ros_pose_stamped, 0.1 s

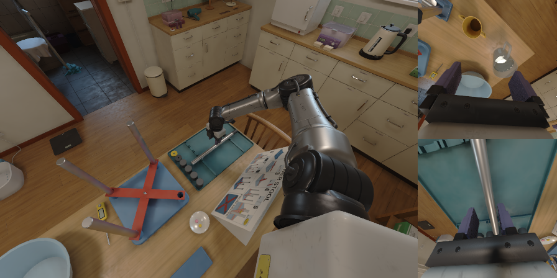R 351 -548 95, 2 3 -100, -89 45 0, 40. L 360 329 310, 0 0 -100, 0 100 0, 94. Base. Camera 188 -67 808, 22 -54 -81, -92 -38 0
right_pose: {position: {x: 0.3507, y: -0.5484, z: 0.0951}, orientation: {x: -0.525, y: 0.851, z: 0.008, w: 0.016}}
right_gripper: {position: 0.0397}
left_pose: {position: {x: 0.3602, y: 0.3294, z: 0.3097}, orientation: {x: 0.000, y: -1.000, z: 0.000, w: 0.000}}
left_gripper: {position: 0.0940}
base: {forward: 0.0000, left: 0.0000, turn_left: 0.000}

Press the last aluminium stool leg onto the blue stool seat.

right_pose: {position: {x: 0.3465, y: -0.5513, z: 0.0645}, orientation: {x: -0.525, y: 0.851, z: 0.002, w: 0.002}}
right_gripper: {position: 0.0299}
left_pose: {position: {x: 0.3602, y: 0.3295, z: 0.3098}, orientation: {x: 0.000, y: -1.000, z: 0.000, w: 0.000}}
base: {forward: 0.0000, left: 0.0002, turn_left: 0.000}
